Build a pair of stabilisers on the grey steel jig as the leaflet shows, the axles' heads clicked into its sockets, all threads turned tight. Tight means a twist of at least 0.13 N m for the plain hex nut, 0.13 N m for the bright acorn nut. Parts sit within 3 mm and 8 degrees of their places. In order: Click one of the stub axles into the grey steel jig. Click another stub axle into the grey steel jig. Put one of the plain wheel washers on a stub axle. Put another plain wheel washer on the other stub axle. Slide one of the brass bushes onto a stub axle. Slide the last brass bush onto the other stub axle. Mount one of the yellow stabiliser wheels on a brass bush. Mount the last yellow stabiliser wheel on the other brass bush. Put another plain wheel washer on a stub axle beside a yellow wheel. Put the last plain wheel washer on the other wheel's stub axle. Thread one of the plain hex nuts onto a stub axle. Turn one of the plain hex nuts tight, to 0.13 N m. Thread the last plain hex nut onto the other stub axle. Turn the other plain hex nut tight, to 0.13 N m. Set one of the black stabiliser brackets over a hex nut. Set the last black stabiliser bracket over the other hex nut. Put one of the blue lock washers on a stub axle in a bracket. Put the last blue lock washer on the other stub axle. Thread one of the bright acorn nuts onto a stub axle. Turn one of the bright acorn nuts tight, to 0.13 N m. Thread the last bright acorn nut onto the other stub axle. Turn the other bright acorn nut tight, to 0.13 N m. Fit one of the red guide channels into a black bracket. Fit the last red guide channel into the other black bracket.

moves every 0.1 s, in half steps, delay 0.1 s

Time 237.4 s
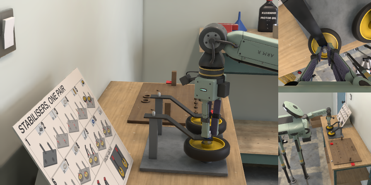C518 R545611521499600499562501578016e632572509

R501504503501612498500e497508498
R501502503501612498500e502496501
R502504501501612498500
R502504501500610500500e498504499
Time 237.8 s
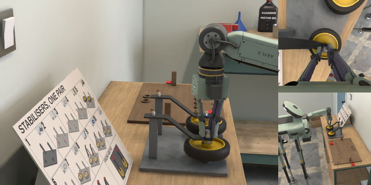C518 R545611521499600500600501509016e633571509

R502504501500612500500e501492503
R502504501498610499500
R502504501498610499500e497508498
R502504501501612498500e502494501
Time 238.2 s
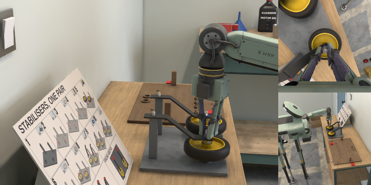C518 R545611521499600500576501435016e632571509

R502502501501610498500
R500502500498604499510
R501502498500568500508
R500502500500526500500
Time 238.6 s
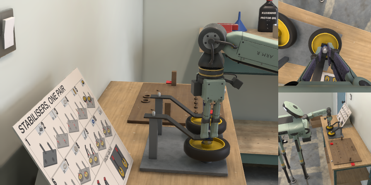C518 R545611521500600500508500400017e632573509

hold
R500500500500492500500
R500500500500454500500
R500500500500412500500
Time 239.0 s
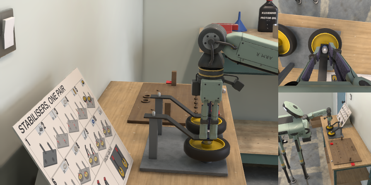C518 R545611521500600500498500400024e632574509

R500500500500392500500e511466509
R500500500500386500500
R500500500500384500500
R500500500500386500500
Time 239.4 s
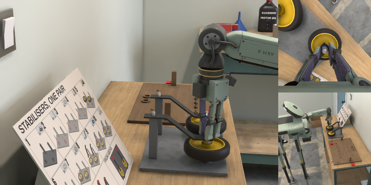C518 R545611521500600500565500424024e633568510

R500500500500386500500
R500500500500386500500e503492502
R500500500502384501500
R500500500502384501500e501506498
